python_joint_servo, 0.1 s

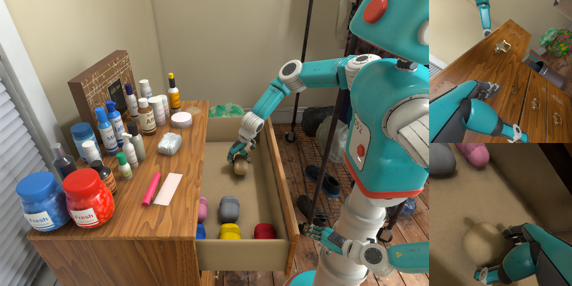R joints 73 51 -112 81 61 -30 55, 362 -213 47, -24 11 -97, 97 -2 -24, 47, tips 11 -2 82, 13 55 83, 3 55 83, -8 55 80, -17 58 72. L joints -38 27 -12 102 -58 27 58, 157 92 19, 34 -37 -87, -59 63 -50, 63, tips 10 8 81, 14 -69 82, 3 -70 83, -8 -70 80, -19 -69 68. Torso joints 401. Camera 400 563 699, 5 -81 -58, -100 -3 -5
right.servo_j([1.269, 0.884, -1.954, 1.405, 1.058, -0.529, 0.961])
right.gripper.move(0.047)
right.move_thumb(0.011, -0.002, 0.082)
right.move_index(0.013, 0.055, 0.083)
right.move_middle(0.003, 0.055, 0.083)
right.move_ring(-0.008, 0.055, 0.080)
right.move_little(-0.017, 0.058, 0.072)
left.servo_j([-0.672, 0.477, -0.202, 1.788, -1.004, 0.470, 1.008])
left.gripper.move(0.063)
left.move_thumb(0.010, 0.008, 0.081)
left.move_index(0.014, -0.069, 0.082)
left.move_middle(0.003, -0.070, 0.083)
left.move_ring(-0.008, -0.070, 0.080)
left.move_little(-0.019, -0.069, 0.068)
torso.move(0.401)

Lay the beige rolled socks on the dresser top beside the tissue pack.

right.servo_j([1.374, 0.965, -1.918, 1.581, 1.050, -0.667, 0.991])
right.gripper.move(0.028)
right.move_thumb(0.010, 0.030, 0.079)
right.move_index(0.013, 0.031, 0.077)
right.move_middle(0.003, 0.041, 0.079)
right.move_ring(-0.008, 0.046, 0.079)
right.move_little(-0.018, 0.057, 0.073)
left.servo_j([-0.674, 0.476, -0.201, 1.788, -1.004, 0.470, 1.006])
